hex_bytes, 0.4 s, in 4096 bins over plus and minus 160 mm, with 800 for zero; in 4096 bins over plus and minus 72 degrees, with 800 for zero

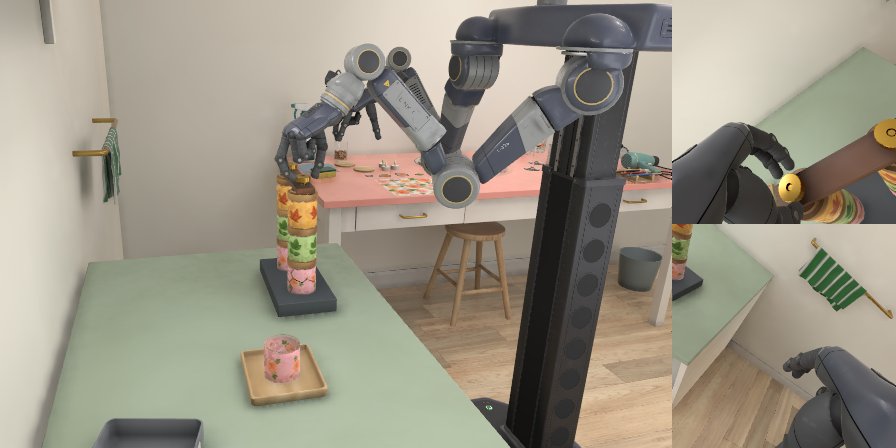R 72 286 1624, 0 100 0, -96 0 -28, 96, tips 15 -12 123, 23 106 124, 6 106 125, -10 40 66, -22 39 60. L -57 266 1093, 0 100 0, 94 -1 34, 32, tips 14 -23 124, 24 -70 125, 5 -69 125, -10 -41 58, -22 -41 52. Base. Camera 1344, 1 32 95, 100 -3 0

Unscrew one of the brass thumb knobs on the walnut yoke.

8008008008008008000008008008008008008008008008008008008008008008008078057FB7FE7FBD50A8F80A7F08008008008008077F280080180D84080981983B800800800
